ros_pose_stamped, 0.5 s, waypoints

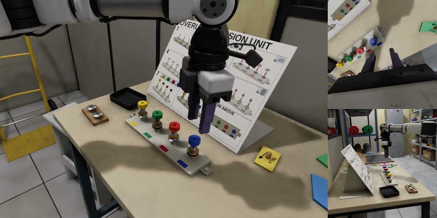R 774 -95 151, -1 0 -100, -32 -95 0, 40. Camera 478 -341 417, 54 65 -54, 78 -62 3
pose: {position: {x: 0.7744, y: -0.0948, z: 0.1514}, orientation: {x: -0.987, y: 0.161, z: 0.005, w: 0.002}}
gripper: {position: 0.0404}

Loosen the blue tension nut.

pose: {position: {x: 0.7971, y: -0.0687, z: 0.1334}, orientation: {x: -0.985, y: 0.170, z: 0.004, w: 0.000}}
